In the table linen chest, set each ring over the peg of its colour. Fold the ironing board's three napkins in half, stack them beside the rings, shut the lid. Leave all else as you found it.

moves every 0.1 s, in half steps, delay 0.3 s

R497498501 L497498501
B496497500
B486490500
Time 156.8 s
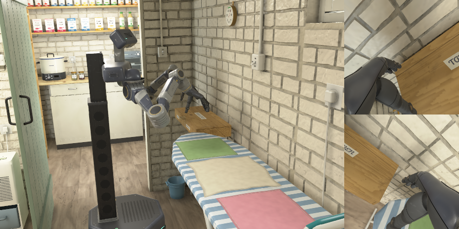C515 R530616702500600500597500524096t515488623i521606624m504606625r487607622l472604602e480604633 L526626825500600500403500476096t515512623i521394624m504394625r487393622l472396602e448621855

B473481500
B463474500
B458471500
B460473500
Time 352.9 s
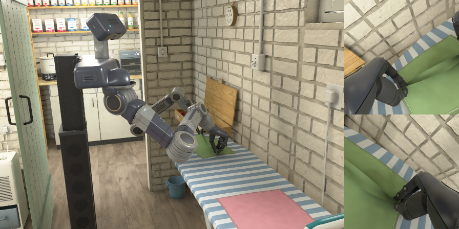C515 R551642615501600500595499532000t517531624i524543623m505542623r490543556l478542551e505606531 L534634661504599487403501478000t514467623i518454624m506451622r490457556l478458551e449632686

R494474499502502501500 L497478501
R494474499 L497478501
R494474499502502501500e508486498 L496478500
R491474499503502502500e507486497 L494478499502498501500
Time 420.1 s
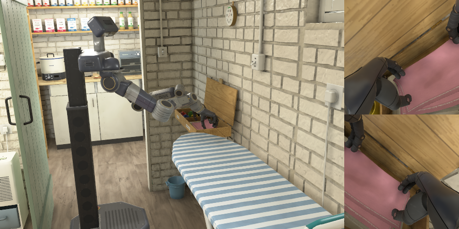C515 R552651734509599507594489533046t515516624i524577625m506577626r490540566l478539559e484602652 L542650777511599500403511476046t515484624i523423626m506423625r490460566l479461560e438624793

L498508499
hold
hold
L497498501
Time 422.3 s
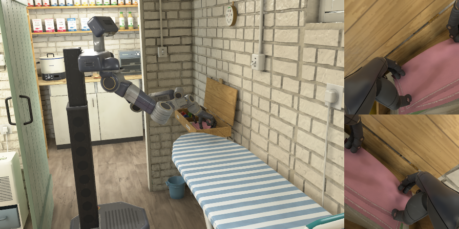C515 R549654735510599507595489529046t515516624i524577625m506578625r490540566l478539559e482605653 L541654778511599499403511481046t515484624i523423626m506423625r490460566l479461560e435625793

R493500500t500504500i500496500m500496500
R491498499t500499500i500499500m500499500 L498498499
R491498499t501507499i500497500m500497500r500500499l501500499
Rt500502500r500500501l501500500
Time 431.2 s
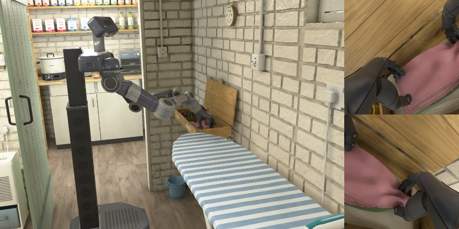C515 R546654736500600501599500513032t516528623i523575625m506575624r490540561l479539555e486602660 L541652779516599498401516493046t515484624i523423626m506423625r490460566l479461560e433626796

R498476499t500489501i501506501m500508501r500499504l500499504e507484500 L498474499
R497484501t500481501i501515501m500517501l500499503 L498484499
Rt500480500i500517500m500518500
Rm500512500r500500502l500500502
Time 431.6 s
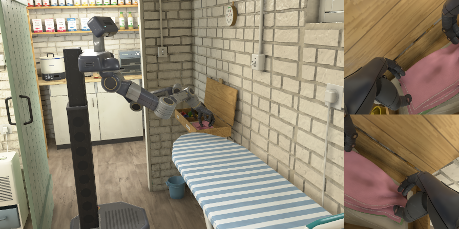C515 R546648736500600501599500512031t515525624i523572625m506571625r490541559l479540553e487600660 L541646779516599498402516493046t515484624i523423626m506423625r490460566l479461560e434625797

Rr500500502
Rr500500502
R499498497t500499500r500500502l501500502 L497498501t500499500i500501500m500501500
R496480488500500496500 L494486499501500498500
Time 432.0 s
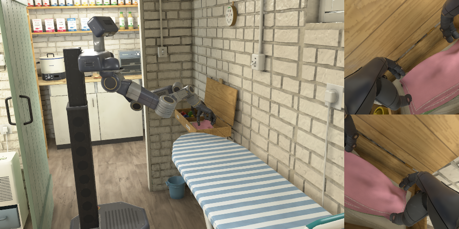C515 R546646736500600501599500513069t515505624i524589625m506589625r490540563l478539556e487599660 L541644779516599498401516493046t515484624i523423626m506423625r490460566l479461560e435624797

R494456475501500491500r500501501 L490470496501498494500
R492446467501500491500 L489462495503496492500
R493450462501500491500 L487462494503496492500
R493458458501498491500e495490459 L489464495501496494500
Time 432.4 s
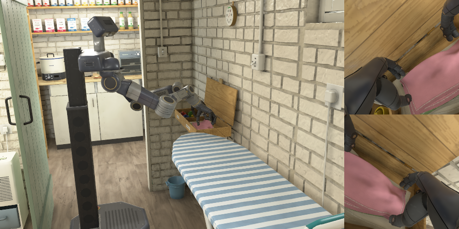C515 R546645735501600501599499513072t515503624i523591625m506590626r490540566l479539559e487599658 L541643779517599498402516493045t515483624i523423626m506423625r490460566l479461560e435624797

R493464455500498493500e493490455 L490464496501496494500
R492470453500498493500e486496454 L492462495504496490500
R492474448500498493500 L492462495503494488500
R490478444501498494500 L493462493503494488500
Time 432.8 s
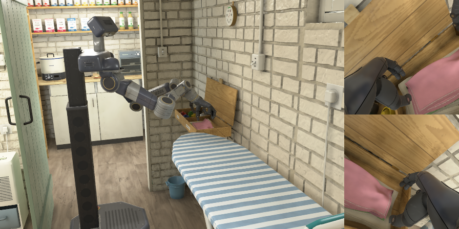C515 R545634727508600502599492513073t515503624i523591625m506590626r491540566l479539559e486597649 L539635778522598500403522491044t515483624i523424626m506424625r490460566l479461560e434625797

R489480441501498494500 L492462495502494489500
R490480440500496496500 L493462496502494489500
R492482441500496496500e470498450 L495462497505494489500
R491484443501496494500e465498450 L496462495505494489500
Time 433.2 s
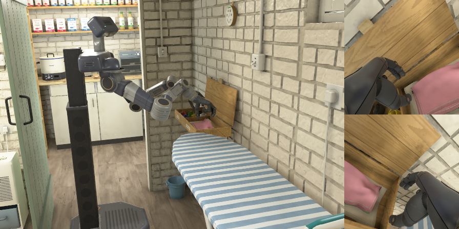C515 R544628716514599502598486514073t515503624i523591625m506590626r491540566l479539559e482597638 L538627777530595503406530487044t515483624i523424626m506424625r490460566l479461560e433625796

R491484443501496491500e460502451 L498464496503494488500
R491486443500494493500 L501462498503494488500
R492488441501494494500 L502464497502494489500
R492490441501494494500 L504462498502494489500
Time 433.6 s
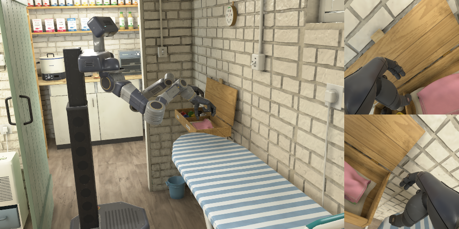C515 R543625702518598504597482517073t515503624i523591625m506590626r491540566l479539559e474598627 L537619776538592507409538484044t515483624i523424626m506424625r490460566l479461560e434625795

R491490443501494494500 L506464499503494488500
R493492462501496494500e466498474 L504476500e507492504
R497496486 L499490502499500497500e503494507
hold
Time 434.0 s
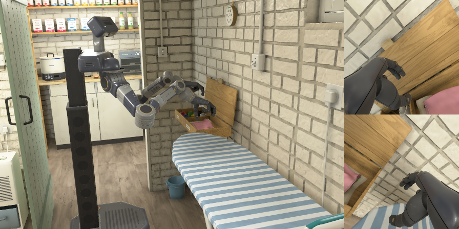C515 R542622689523597505595476521073t515503624i523591625m506590626r491540566l479539559e463599617 L538610776545589511414546480044t515483624i523424626m506424625r490460566l479461560e436624795

hold
hold
hold
L508480503503500492500
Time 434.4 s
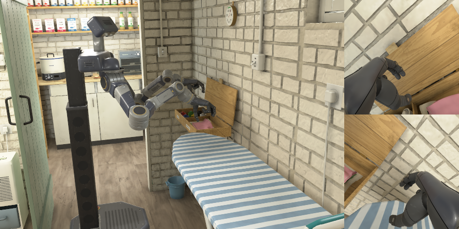C515 R541621684525596507594474523073t515503624i523591625m506590626r491540566l479539559e458599613 L539607776548587512416550480044t515483624i523424626m506424625r490460566l479461560e437623795

L522462507503500483500
L527456510504500482500
L527458510503500483500
L530462509503500483500
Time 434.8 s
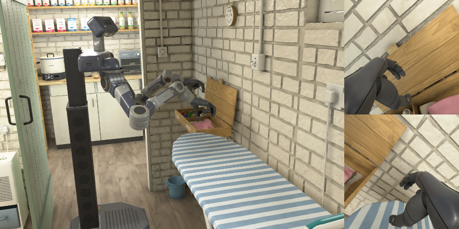C515 R541621684525596507594474523073t515503624i523591625m506590626r491540566l479539559e458599613 L540606776550586512417552480044t515483624i523424626m506424625r490460566l479461560e437623795

L530466509504500482500
L531468510504500482500
L534472510503500483500
L536474511503500483500
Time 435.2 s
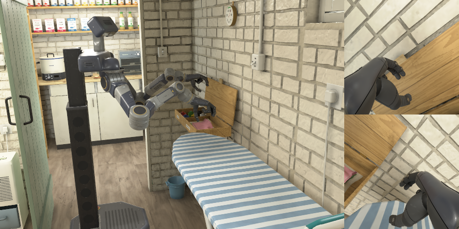C515 R541621684525596507594474523073t515503624i523591625m506590626r491540566l479539559e458599613 L548597778561578515424562482044t515483624i523424626m506424625r490460566l479461560e440620796

L539474510503500483500
L540480511503500483500e516484501
L544484513503500483500e516484501
L544494513502500485500
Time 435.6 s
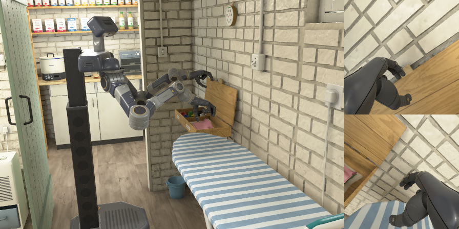C515 R541621684525596507594474523073t515503624i523591625m506590626r491540566l479539559e458599613 L556590780570569517433572484044t515483624i523424626m506424625r490460566l479461560e443618796

L540502511503500488500
L524504508
L505500503
hold
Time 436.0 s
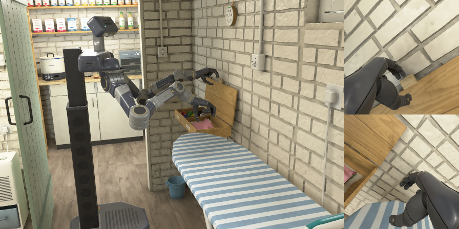C515 R541621684525596507594474523073t515503624i523591625m506590626r491540566l479539559e458599613 L565587782577561519441579486044t515483624i523424626m506424625r490460566l479461560e447615795

hold
hold
hold
hold
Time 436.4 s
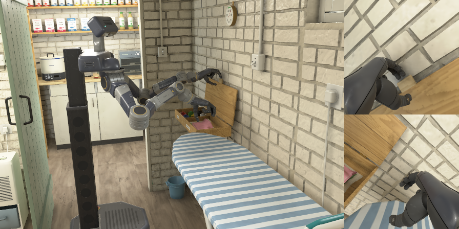C515 R541621684525596507594474523073t515503624i523591625m506590626r491540566l479539559e458599613 L570587783579558519444582487044t515483624i523424626m506424625r490460566l479461560e448614794

L496500502
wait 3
L501502503
L503504502
L502504501
L499506502
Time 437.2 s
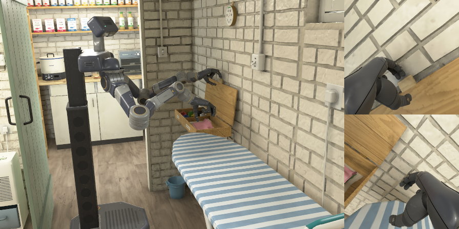C515 R541621684525596507594474523073t515503624i523591625m506590626r491540566l479539559e458599613 L570587784579558519444582487044t515483624i523424626m506424625r490460566l479461560e448614794

L499506502
L499504502
hold
hold
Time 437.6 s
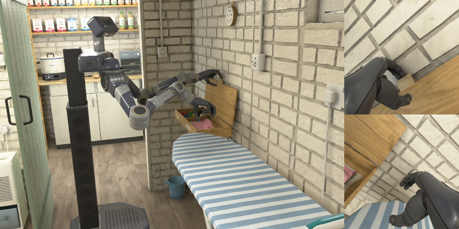C515 R541621684525596507594474523073t515503624i523591625m506590626r491540566l479539559e458599613 L571589784579558519444582487044t515483624i523423626m506423625r490460566l479461560e448615794

L494502501
L492502502
L488500500
L487500499i501503499
L487500499m500503499
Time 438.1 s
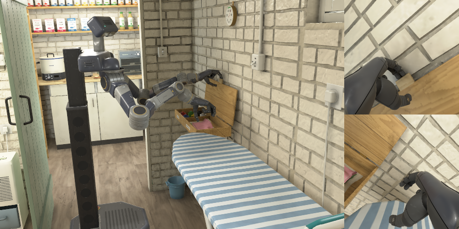C515 R541621684525596507594474523073t515503624i523591625m506590626r491540566l479539559e458599613 L571589784580557519444582487045t515483624i523422626m506422625r490460566l479461560e447615794

L487500499
L487500499i500503500
L487500499500500500500i499503500
L487502499
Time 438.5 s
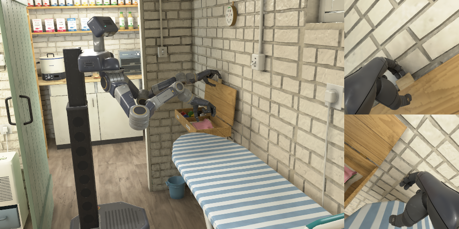C515 R541621684525596507594474523073t515503624i523591625m506590626r491540566l479539559e458599613 L569589783580557519444582487045t515483624i524423625m506422625r490460566l479461560e446616794

L487502499
Lm500503500
hold
hold
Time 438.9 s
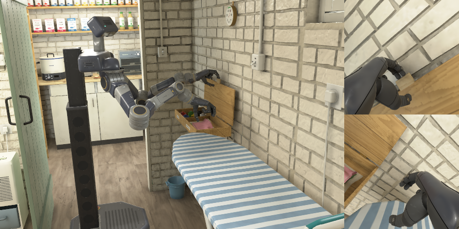C515 R541621684525596507594474523073t515503624i523591625m506590626r491540566l479539559e458599613 L566589783580557519444582487045t515483624i524423625m506423625r490460566l479461560e445617794

L493502500
L488502500
L487502499
L487502499
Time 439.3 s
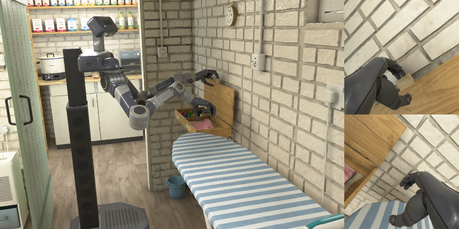C515 R541621684525596507594474523073t515503624i523591625m506590626r491540566l479539559e458599613 L565588782580557519444582487044t515483624i524424625m506423625r490460566l479461560e444618794

L492498502i500503500
L498494503
L507494504
L514494504i499501500m499501500
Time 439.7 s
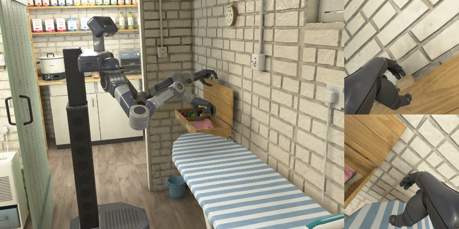C515 R541621684525596507594474523073t515503624i523591625m506590626r491540566l479539559e458599613 L563588782580557519444582487044t515483624i524424625m506424625r490460566l479461560e443619794

L517498506m500499500
L517502506i500498500m500498500
L510508504
L501514503i501498500
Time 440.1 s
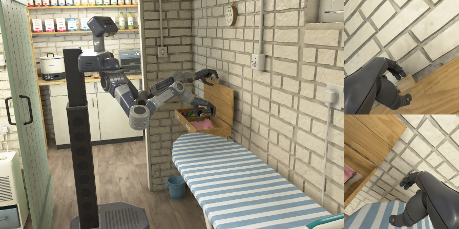C515 R541621684525597507594474523073t515503624i523591625m506590626r491540566l479539559e458599613 L566588782579558519444582487042t515483624i523426625m506426625r490460566l479461560e445618794

L497518501
L497520501
L499518502
Li500506500m500506500
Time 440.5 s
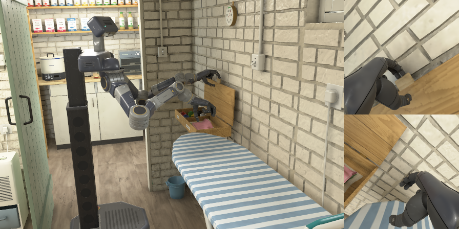C515 R541621684525596507594474523073t515503624i523591625m506590626r491540566l479539559e458599613 L568589783580557519445582487046t515483624i524421625m506421625r490460566l479461560e445617793

hold
R499500502 Li499509500m500509499
Li499510500m500510499
L496506500i499511499m499511498
L493502500i499511499m499511498e502496508
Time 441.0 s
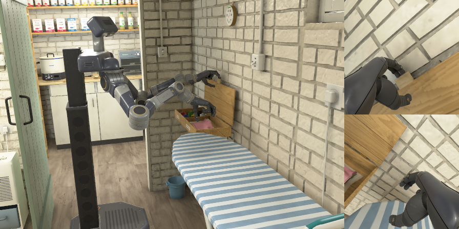C515 R541621684525596507594474523073t515503624i523591625m506590626r491540566l479539559e458599613 L567590783580556519445583487050t515483624i524418626m507418626r490460566l479461560e445618793

L489500498i499510499m499510498e499498509
L485502498e495502504
L480504497i500507499m500507499
L478504498
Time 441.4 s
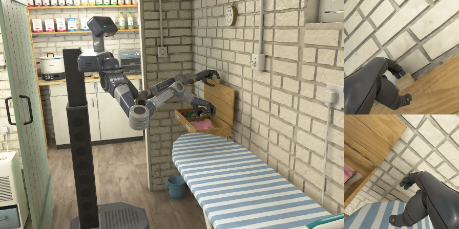C515 R541621684525596507594474523073t515503624i523591625m506590626r491540566l479539559e458599613 L567589783580556519445583487044t515483624i524423626m506423625r490460566l479461560e445618794

L476506497i500504499m501504499
L476508497
L478508498i500502499m500502499
L479508496i500501500m500501500
